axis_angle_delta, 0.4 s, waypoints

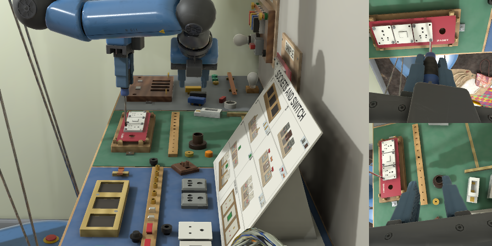R 510 -175 180, 0 67 -75, 100 0 -1, 37. L 350 -88 153, 0 0 -100, -26 -97 0, 22. Base. Camera 487 -1382 510, 0 94 -34, 100 0 1

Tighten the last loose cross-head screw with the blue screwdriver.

right position: 0.0 0.0 0.0
left position: -0.1 0.1 -0.1; rotation: 0.00 0.00 1.00 55.0; gripper: 0.0
base: 0.0 0.0 0.0
